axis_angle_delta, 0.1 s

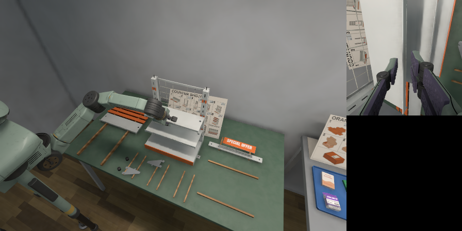R 662 -468 1071, 53 2 -85, -85 -1 -53, 22. Base. Camera 58 -803 1796, 64 31 -70, 42 -91 -2

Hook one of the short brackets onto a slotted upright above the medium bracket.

position: -2.0 1.2 -1.5; rotation: -0.32 0.78 0.53 3.7; gripper: 5.0
base: 0.0 0.0 0.0
